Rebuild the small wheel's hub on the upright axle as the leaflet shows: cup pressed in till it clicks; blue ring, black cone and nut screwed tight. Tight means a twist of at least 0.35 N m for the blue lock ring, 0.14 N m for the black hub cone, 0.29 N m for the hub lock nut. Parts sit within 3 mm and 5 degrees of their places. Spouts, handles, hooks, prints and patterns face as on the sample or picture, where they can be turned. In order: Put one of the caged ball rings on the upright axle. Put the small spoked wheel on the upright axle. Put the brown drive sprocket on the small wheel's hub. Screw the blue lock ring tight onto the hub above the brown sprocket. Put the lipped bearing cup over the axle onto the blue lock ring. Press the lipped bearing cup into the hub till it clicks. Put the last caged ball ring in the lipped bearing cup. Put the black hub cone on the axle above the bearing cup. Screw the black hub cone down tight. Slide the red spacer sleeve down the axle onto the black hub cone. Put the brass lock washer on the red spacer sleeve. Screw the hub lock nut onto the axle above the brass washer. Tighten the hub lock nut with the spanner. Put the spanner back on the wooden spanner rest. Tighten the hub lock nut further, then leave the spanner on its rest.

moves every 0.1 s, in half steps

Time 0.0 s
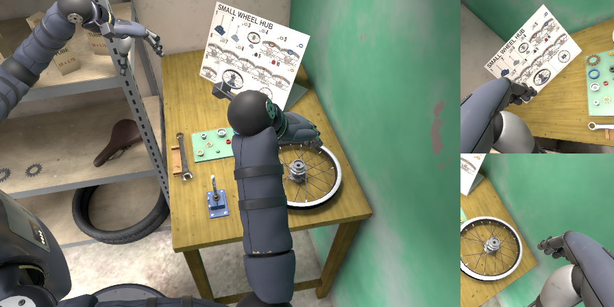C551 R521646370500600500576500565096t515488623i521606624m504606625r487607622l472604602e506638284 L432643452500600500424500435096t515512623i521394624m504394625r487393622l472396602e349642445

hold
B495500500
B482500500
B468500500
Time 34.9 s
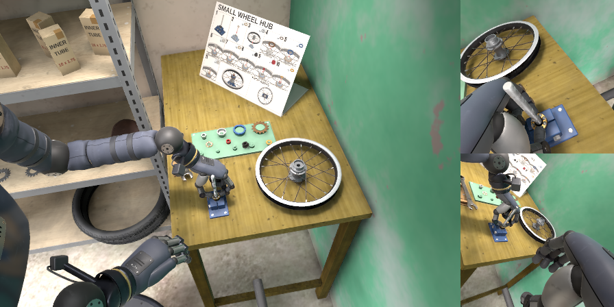C551 R458674322515597520556474579045t515517624i521577625m504577625r488577622l473580609e436669220 L478715387500595470401495484009t518470607i518437609m506455562r490457556l478459551e375674395

Lt500501500i500499500
Lt500503500i500498499
Lt499504500i499497499
Lt499506500i499493500m500501502r500501501l500501501
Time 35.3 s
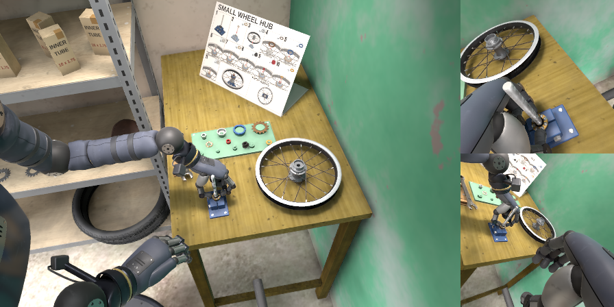C551 R458674322515597520556474579045t515517624i521577625m504577625r488577622l473580609e436669220 L478715388500595470401495484014t517474607i517434608m506455562r490457556l478459551e375674395

Lt498511500i498487500m500501505r500501502l501502503
Lm500500506r500502506l501502505
Lm500500506r500501504
Lm500500506
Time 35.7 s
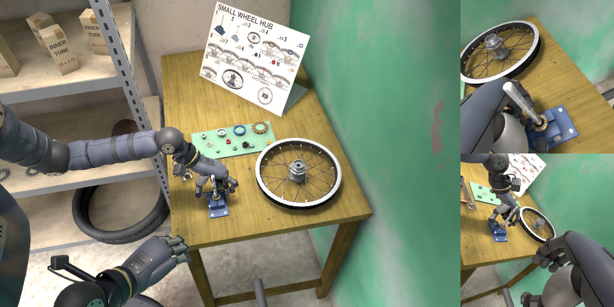C551 R458674322515597520556474579045t515517624i521577625m504577625r488577622l473580609e436669220 L478715387500595470401495484030t516484607i516423608m506456570r490459561l479461556e375674395

Lm500501505r500502503l500500502
Lr500502503
L500494508r500501503l500500502
L503482530m500500501l500500502
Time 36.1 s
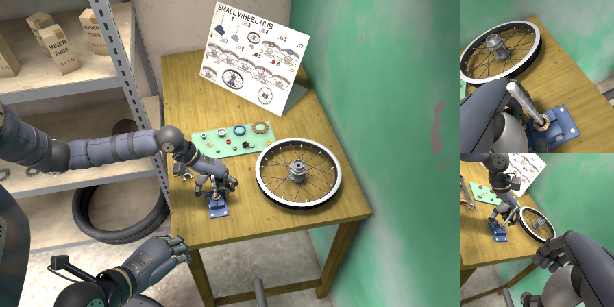C551 R458674322515597520556474579045t515517624i521577625m504577625r488577622l473580609e436669220 L478714389500595470401495484030t516484607i516422608m506457574r490461564l478461558e375674395

L519472545504502499500r500499501
L549466544508504498500r500499501
L578466533512506497500r500499501
L592466524514508499500
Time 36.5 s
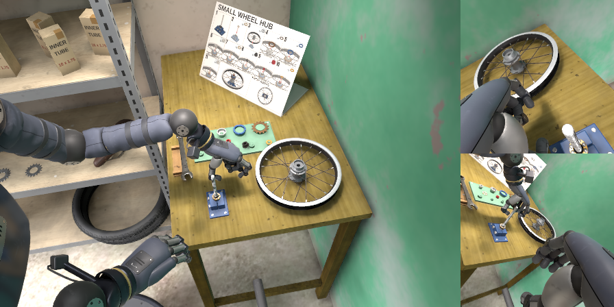C551 R458674322516597520556474579045t515517624i521577625m504577625r488577622l473580609e436669220 L491707398501597476401498488030t516484607i516422608m506456574r490460566l478461559e385671401

L593468520514508499500
L593468520514508499500
L593470520514506499500
L593470520514506497500
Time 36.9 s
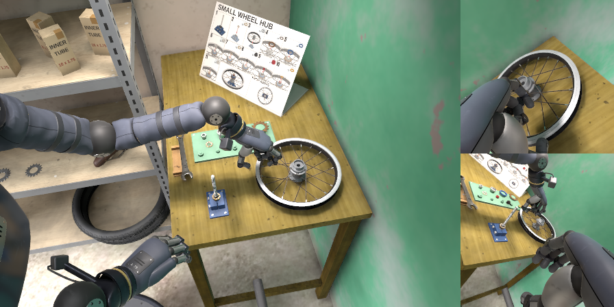C551 R458674322516597520556474579045t515517624i521577625m504577625r488577622l473580609e436669220 L512701403500599486400499493030t516484607i516422608m506456574r490460566l478461559e407665402

L592470518514508497500
L592468518514508497500
L588472517514506497500
L579480515512506497500
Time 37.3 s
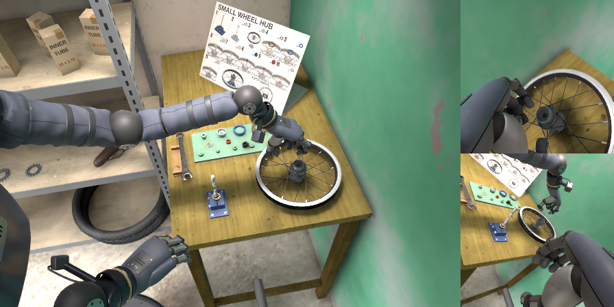C551 R458674322515597520556474579045t515517624i521577625m504577625r488577622l473580609e436669220 L532694407501600496400501499030t516484607i516422608m506456574r490460566l478461559e427655400

L562492512510504498500
L537512508506502499500
L513522503
L502514500501500498500
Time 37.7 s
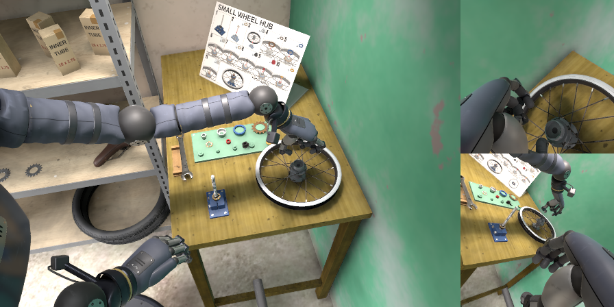C551 R458674322515597520556474579045t515517624i521577625m504577625r488577622l473580609e436669220 L539697408501600499400501501030t516484607i516422608m506456574r490460566l478461559e436648396

L500504500
hold
hold
Li500500501
Lt501503506i500495508m500500508
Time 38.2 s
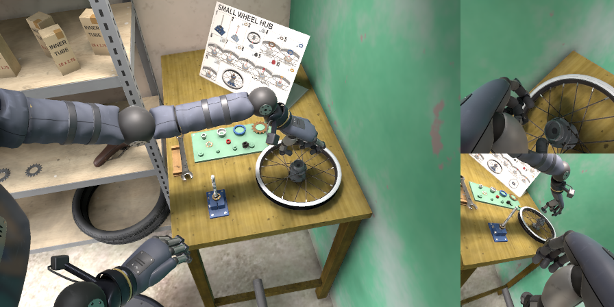C551 R458674322515597520556474579045t515517624i521577625m504577625r488577622l473580609e436669220 L539697408502600500400502501030t516484607i516422609m506457575r490460566l478461559e436649396

Lt502511514i502485515m499494527
Lt500520515i505477514m499468545
Lt498522509i505480507m501446539
Lt500516503i504493502m502451521
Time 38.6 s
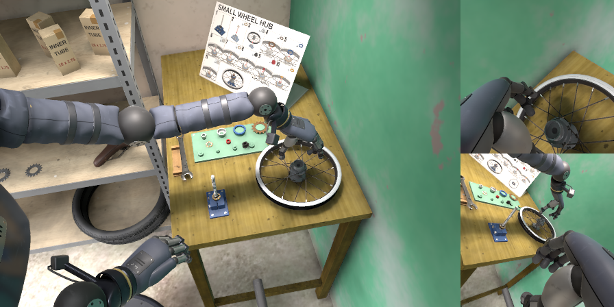C551 R458674322515597520556474579045t515517624i521577625m504577625r488577622l473580609e436669220 L539697408502600500400502501086t516507624i521396624m506416624r490460566l478461559e436649396

Lt500507500i504497500m500467504
Lt499503499m500485500
hold
L498506500t499494501i500507501m500509500
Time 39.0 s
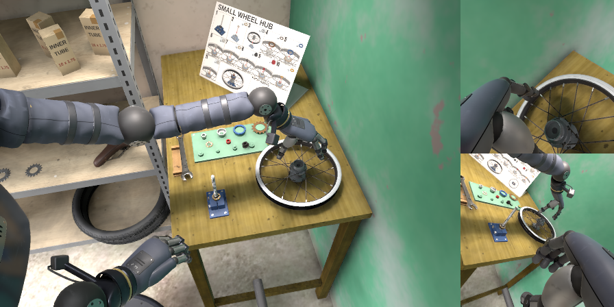C551 R458674322515597520556474579045t515517624i521577625m504577625r488577622l473580609e436669220 L539697409502600500400502501096t515511623i524396625m506394625r490460566l478461559e436649396

L498522500t500485502i500512501m500512500
L498534499t500484501m500511500
L496534499t500488500i500505498m500512500
L496528501t500491500i500506499m500512500
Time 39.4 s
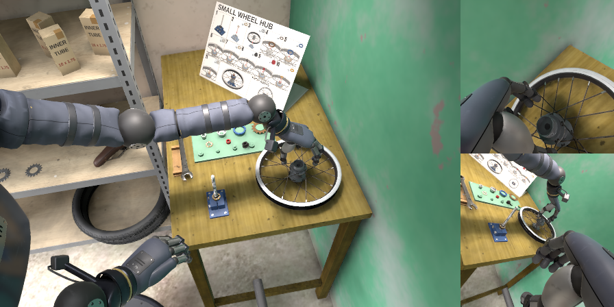C551 R458674322515597520556474579045t515517624i521577625m504577625r488577622l473580609e436669220 L538704409502600500400502501069t515494625i524409626m506411626r490460566l478461559e436650395

L498522500t500489500i500510500m500512500
L500518500t500495500i500512500m500505500
Lt500497500i500505500m500505500
Lt500498500i500504500
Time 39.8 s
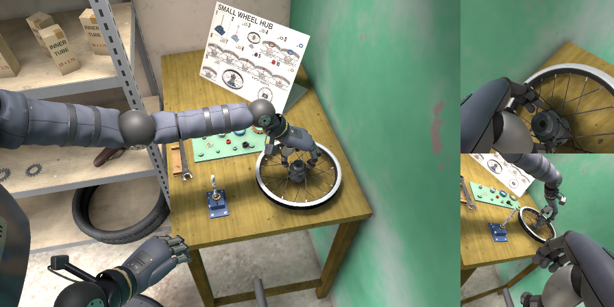C551 R458674322515597520556474579045t515517624i521577625m504577625r488577622l473580609e436669220 L538707409502600500400502501052t515487625i524420626m506421626r490460566l478461559e436650394

Lt500497500i500503500m500503500
Lt500499500i500502500
Lt500499500i500502500m500502500
Lt500491500i500510500m500510500
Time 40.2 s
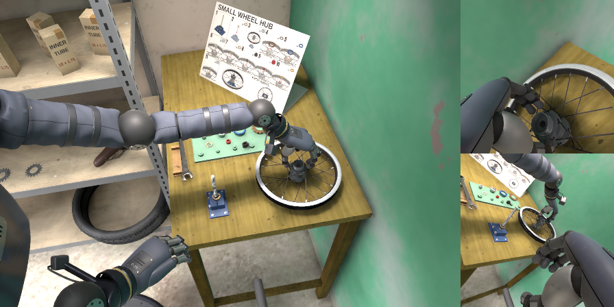C551 R458674322515597520556474579045t515517624i521577625m504577625r488577622l473580609e436669220 L538707409502600500400502501046t515484625i524423626m506424626r490460566l478461559e436650394

Lt500488500i500513500m500512500
Lt500488500i500513500m500513500
Lt500490500i500507500m500506500
Lt500494499i500504499m500503499
Lt502482494i499508497m500507496r500500498l501500498
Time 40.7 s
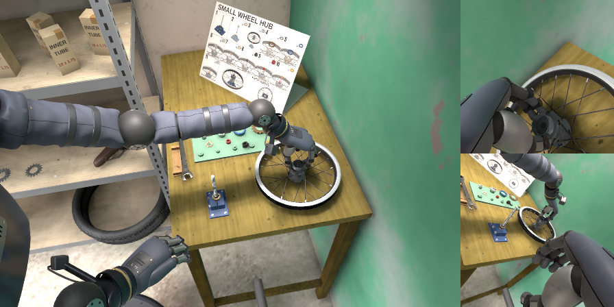C551 R458674322515597520556474579045t515517624i521577625m504577625r488577622l473580609e436669220 L538706409502600500400502501027t515476626i524434626m506434626r490460566l478461559e436650394

Lt503471489i498514495m499513494r500500497
Lt503469488i497516494m499515493r500500497l501499497
Lt503468488i497518494m499516493r500500497
Lr500500497l500500498
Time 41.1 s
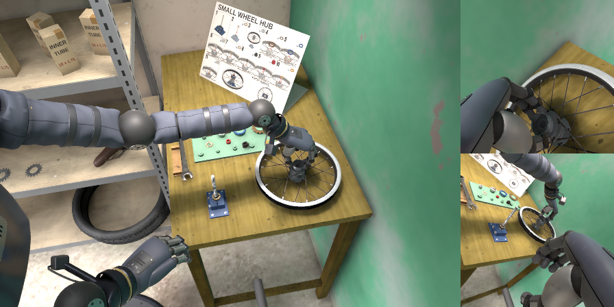C551 R458674322515597520556474579045t515517624i521577625m504577625r488577622l473580609e436669220 L538707409502600500400502501023t515473624i524435626m505435625r490460562l479460556e436650394

Lr500500497l500500498
Lr500500497l500500498
L500486500
L500458500r500499498l500499498
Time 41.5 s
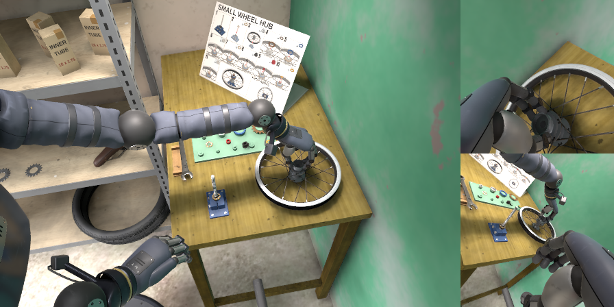C551 R458674322515597520556474579045t515517624i521577625m504577625r488577622l473580609e436669220 L538706409502600500400502501023t515473624i525435626m505435625r490460559l479460554e436650395

L500426500
L500398500
L496386499r499499498l500499499
L488388494
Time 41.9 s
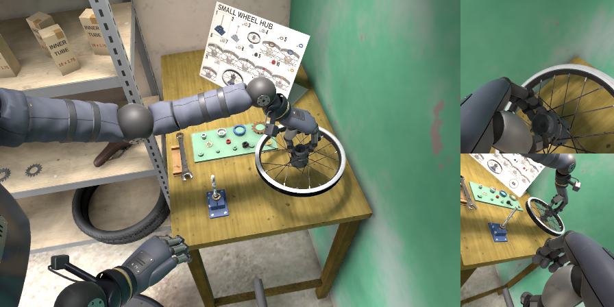C551 R458674322515597520556474579045t515517624i521577625m504577625r488577622l473580609e436669220 L538686408502600500400502501023t515474624i525435626m505435625r490459557l478459552e435648399

L471400490
L442422479m501515494r500498499l500500499
L413450471
L400476466
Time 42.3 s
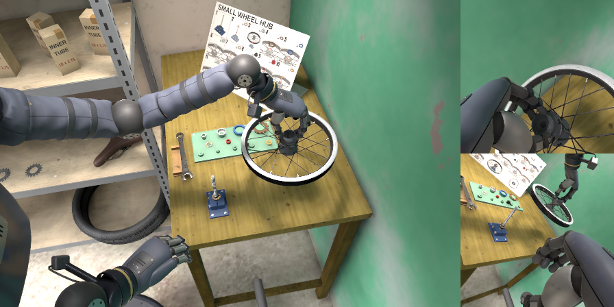C551 R458674322515597520556475579045t515517624i521577625m504577625r488577622l473580609e436669220 L526669404502600500400502500024t515474624i525435626m507435625r490457556l478458551e427651404

L395492463
L394500461
L394500461
L394498461
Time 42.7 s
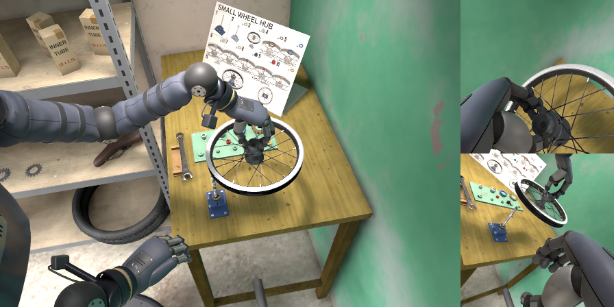C551 R458674322515597520556475579045t515517624i521577625m504577625r488577622l473580609e436669220 L503668396503600500400503500024t515474624i525435626m507435626r490457556l478458551e409660409

L397498462
L406498466499500502500
L422500473
L444506480t505468488i496518494
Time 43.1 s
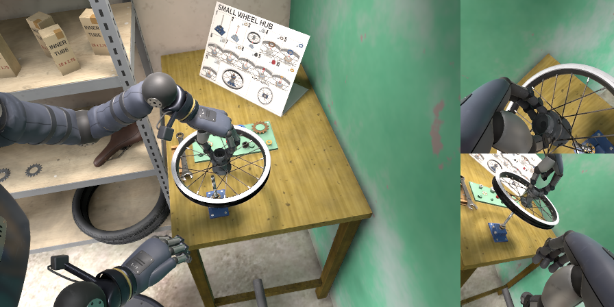C551 R458674322515597520556474579045t515517624i521577625m504577625r488577622l473580609e436669220 L483668389502600500400502500024t515474624i525435626m507435626r490457556l478458551e394663410

L466508487
L487504495
L498502499
hold
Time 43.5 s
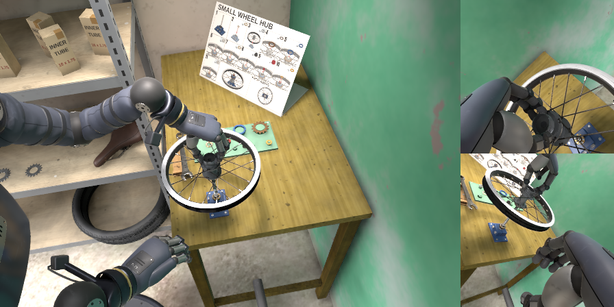C551 R458674322515597520556474579045t515517624i521577625m504577625r488577622l473580609e436669220 L478669387502600500400502500024t517474625i525435626m507435625r490457556l478458551e390664410

hold
L500506500
L498512500e490508492
L498516500
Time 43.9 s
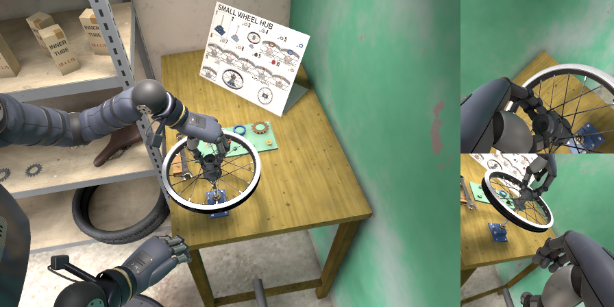C551 R458674322515597520556474579045t515517624i521577625m504577625r488577622l473580609e436669220 L478671387502600500400502500024t517474625i525435626m507435625r490457556l478458551e389665410

L500514500
L500512500
L500512500
L498508500
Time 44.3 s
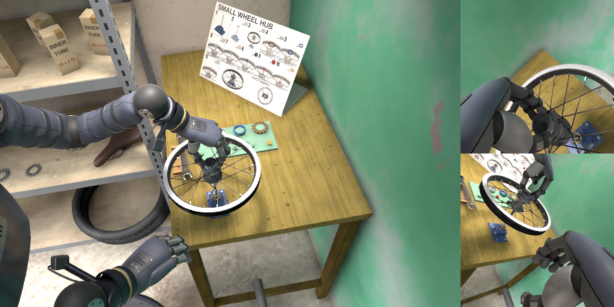C551 R458674322515597520556474579045t515517624i521577625m504577625r488577622l473580609e436669220 L478674388502600499400502500024t517474625i525435626m507435625r490457556l478458551e387666409

hold
hold
hold
L500518500
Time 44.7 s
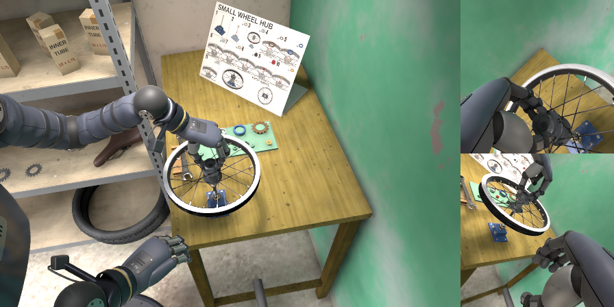C551 R458674322515597520556474579045t515517624i521577625m504577625r488577622l473580609e436669220 L478675388502600500400502500024t517474625i525435626m507435625r490457556l478458551e387666409

L500538500
L500546498
L500544498
L498546500
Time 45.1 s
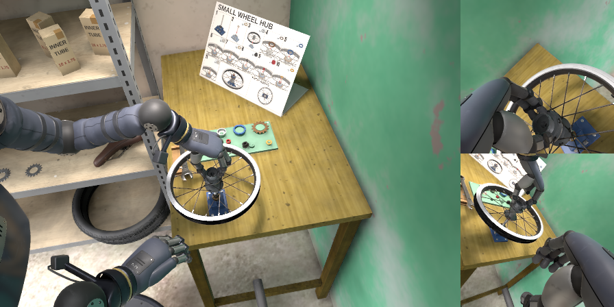C551 R458674322515597520556474579045t515517624i521577625m504577625r488577622l473580609e436669220 L478685388502600499400502500024t517474625i525435626m507435625r490457556l478458551e382668406

L500546500t502468488i496519493m499514494
L500542500
L500536500
L498528500
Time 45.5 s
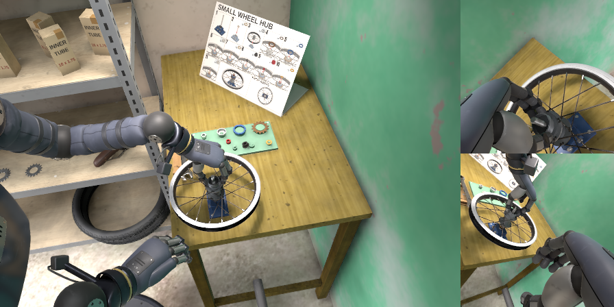C551 R458674322515597520556474579045t515517624i521577625m504577625r488577622l473580609e436669220 L478695387501600499400501500024t517474625i523435626m507435625r490457556l478458551e379669404

L498518500
L498508500
hold
L500498500
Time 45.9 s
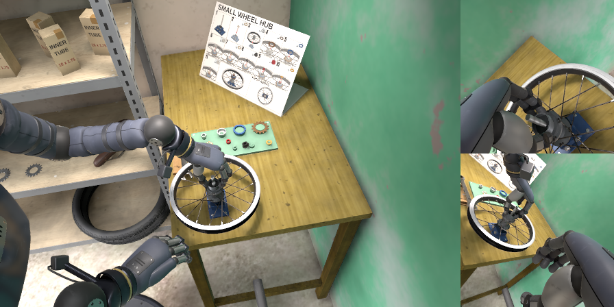C551 R458674322515597520556474579045t515517624i521577625m504577625r488577622l473580609e436669220 L478697387502600500400502500024t517474625i523435626m507435625r490457556l478458551e377670403

hold
L500498500t500476492i498514496m499511496
Lt500491498i499505499m500504499
Lt500501500i500499500m500499500
Lt500502500i500498500m501498500
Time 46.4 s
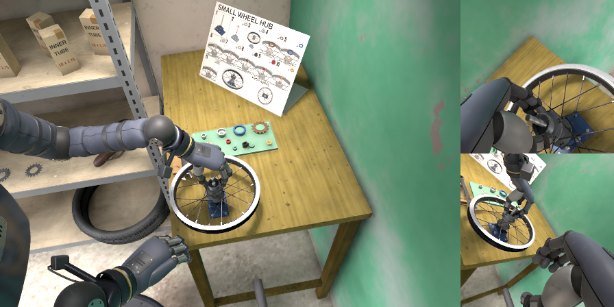C551 R458674322515597520556474579045t515517624i521577625m504577625r488577622l473580609e436669220 L478697387502600500400502500027t517475625i523433626m506434626r490457556l478458551e378670403

Lt500503500i500497500m500497500
Lt500503500i500496500m500496500
Lt499510499i500490499m500489499r500502504l501501504
Lt499516499i500483499m500482499l500501503
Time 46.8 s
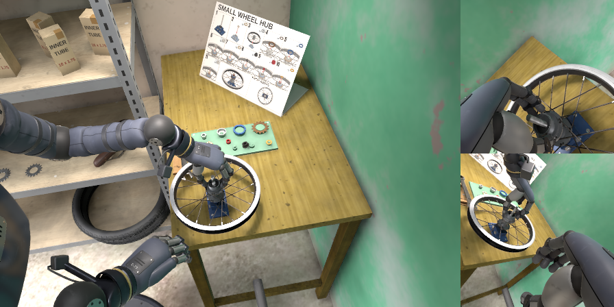C551 R458674322515597520556474579045t515517624i521577625m504577625r488577622l473580609e436669220 L478696388502600500400502500038t516480625i524427626m507428626r490457557l478459552e378670403

Lt499513500r500502507l501502506
Lt499507500r500500504l500501503
Li500498500r500500504l500500503
Ll500500502
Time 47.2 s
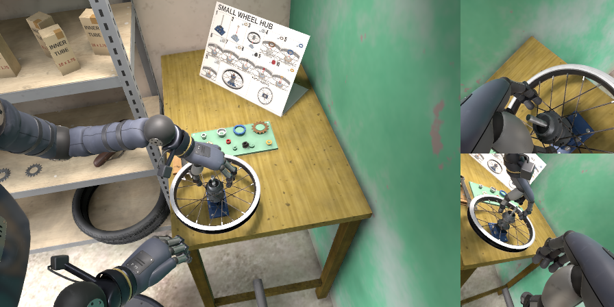C551 R458674322515597520556474579045t515517624i521577625m504577625r488577622l473580609e436669220 L478696388502600500400502500064t515493624i524414625m507413625r490459563l478460557e378670403

Lr500500502l501501502
Lr500500502l501500501
L500496502l501500501
L505474511500498500500r500501501
L512454526500494500500
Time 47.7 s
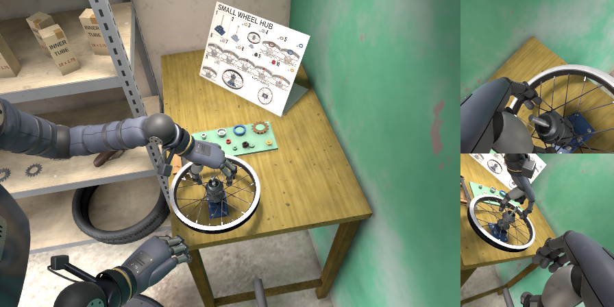C551 R458674322515597520556474579045t515517624i521577625m504577625r488577622l473580609e436669220 L479694389502600499400502500065t515493624i524414625m507413625r490459566l479461559e379669404

L525470556500486500500
L536500586500480500500
L543518599500476500500
L544522601500476500500
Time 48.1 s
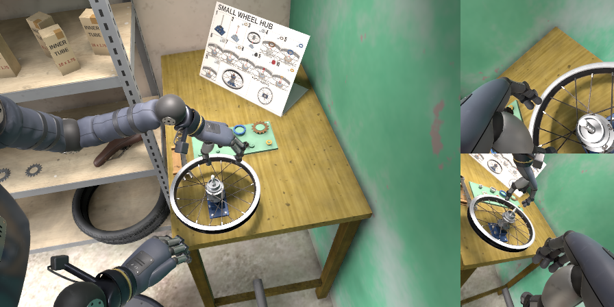C551 R458674322515597520556474579045t515517624i521577625m504577625r488577622l473580609e436669220 L486692405502600500401501486065t515493624i524414625m507413625r490460566l479461559e385667408

L543524599502476500500
L543524599502476500500
L543526599502476500500
L543526599502476500500
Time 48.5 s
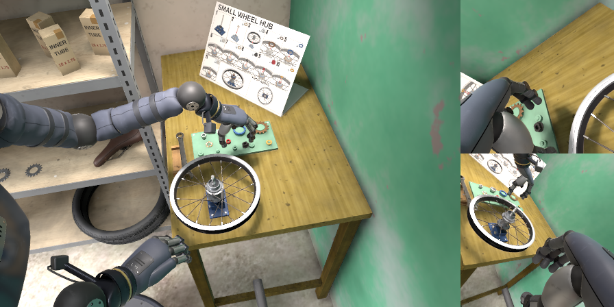C551 R458674322515597520556474579045t515517624i521577625m504577625r488577622l473580609e436669220 L495697427501600500405501468065t515493624i524414625m507413625r490460566l479461559e394664409

L543526599502476500500
L543524597502476500500
L539526588502478500500
L534528574501482498500
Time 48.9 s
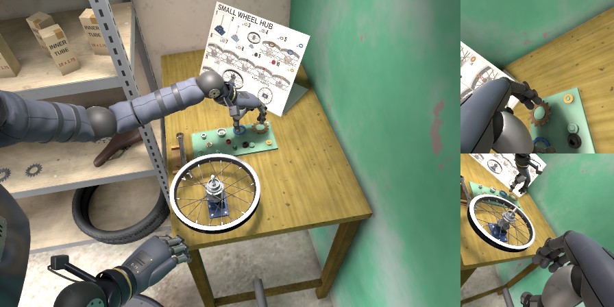C551 R458674322515597520556474579045t515517624i521577625m504577625r488577622l473580609e436669220 L505703448501600500412501452065t515493624i524414625m507413625r490460566l479461559e408659410

L525532548502490500500
L518534523502496500500
L508522508
hold
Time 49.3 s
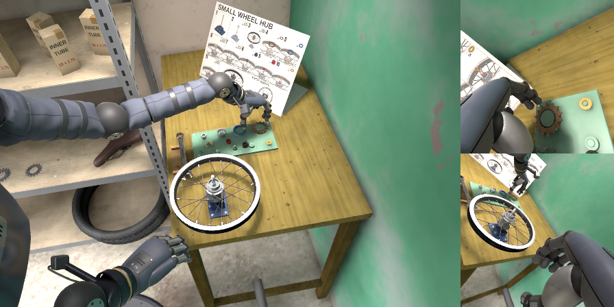C551 R458674322515597520556474579045t515517624i521577625m504577625r488577622l473580609e436669220 L509709455501600500415501448065t515493624i524414625m507413625r490460566l479461559e415656409

hold
hold
L510512506
L519524510
